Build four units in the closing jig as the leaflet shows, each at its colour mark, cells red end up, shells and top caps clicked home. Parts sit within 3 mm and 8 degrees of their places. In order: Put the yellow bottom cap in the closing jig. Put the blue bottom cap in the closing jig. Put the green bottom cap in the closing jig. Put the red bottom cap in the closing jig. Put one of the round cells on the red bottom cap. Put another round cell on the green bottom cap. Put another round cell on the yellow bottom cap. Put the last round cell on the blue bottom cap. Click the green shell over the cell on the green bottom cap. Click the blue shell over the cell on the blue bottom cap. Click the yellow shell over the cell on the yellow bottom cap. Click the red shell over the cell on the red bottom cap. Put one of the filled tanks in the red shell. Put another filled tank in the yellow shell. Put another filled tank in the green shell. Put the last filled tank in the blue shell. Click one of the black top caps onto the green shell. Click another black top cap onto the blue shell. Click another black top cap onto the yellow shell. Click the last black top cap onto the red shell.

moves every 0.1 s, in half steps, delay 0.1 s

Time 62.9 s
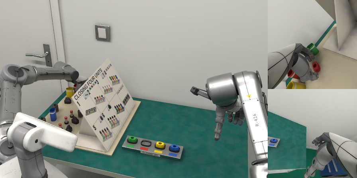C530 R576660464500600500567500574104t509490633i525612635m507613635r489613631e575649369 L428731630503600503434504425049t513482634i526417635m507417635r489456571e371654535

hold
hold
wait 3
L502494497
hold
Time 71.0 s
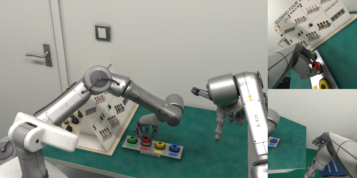C530 R577661464500600500567500574104t509490633i525612635m507613635r489613631e575649369 L513725531496600498596503473026t515471634i525428636m507429635r489453560e464637503

Lt500487496
Lt500487497
Lt500487497
Lt500487497
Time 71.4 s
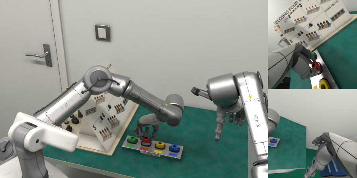C530 R577660464500600500567500574104t509490633i525612635m507613635r489613631e575649369 L513725531496600498596503473026t515471634i525428636m507429635r489453560e463637504

L496500499t500486497
L494500501t500486497
Lt500486497
Lt499487497
Lt499487497
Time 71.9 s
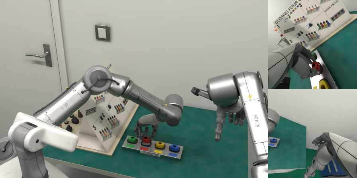C530 R577660464500600500567500574104t509490633i525612635m507613635r489613631e575649369 L513725531496600498596503473026t515471634i525428636m507429635r489453560e463637504

Lt499487497
L497500501493500503500t499486497m500505499
L499504504480498509500t499486496
L501508506476498511500t499486496
L501514503487500506500t499487496
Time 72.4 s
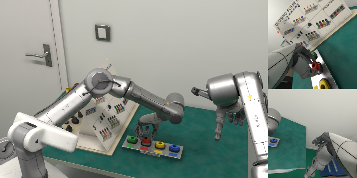C530 R577660464500600500567500574104t509490633i525612635m507613635r489613631e575649369 L513726531492599489596505473026t515471634i525428636m507429635r489453560e464641505

L498514499t499487497
L497508498t499487497
L496506499t499487497
Lt499487496
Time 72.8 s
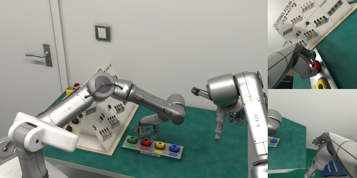C530 R577660464500600500567500574104t509490633i525612635m507613635r489613631e575649369 L514728531490599486596506473026t515471634i525428636m507429635r489453560e466645506

L497502501t499487496
Lt499486496
Lt499487497
Lt499487497
